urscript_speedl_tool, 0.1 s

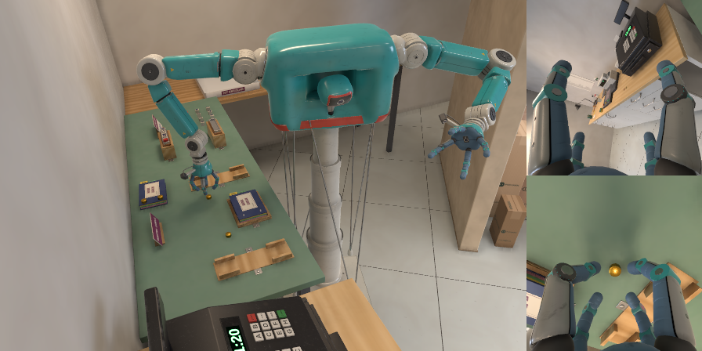R -308 905 1229, -1 100 0, -8 0 100, 50, tips 0 -32 123, 31 0 123, 0 32 123, -32 0 123. L 490 610 903, -61 11 -78, -71 36 61, 126, tips 0 73 123, 73 0 123, 0 -73 123, -73 0 123. Base. Camera 964, -5 57 82, 100 8 0

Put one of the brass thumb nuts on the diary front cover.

speedl(in_tool([0.006, 0.004, 0.008, -0.01, -0.01, -0.10]), a=5) # right
rq_move(154) # right
set_thumb([0.000, 0.000, 0.000]) # right
set_index([0.000, 0.000, 0.000]) # right
set_middle([0.000, 0.000, 0.000]) # right
set_ring([0.000, 0.000, 0.000]) # right
speedl(in_tool([0.000, 0.000, 0.000, 0.00, 0.00, 0.00]), a=5) # left
rq_move(0) # left
set_thumb([0.000, 0.000, 0.000]) # left
set_index([0.000, 0.000, 0.000]) # left
set_middle([0.000, 0.000, 0.000]) # left
set_ring([0.000, 0.000, 0.000]) # left
set_base([0.000, 0.000, 0.00])
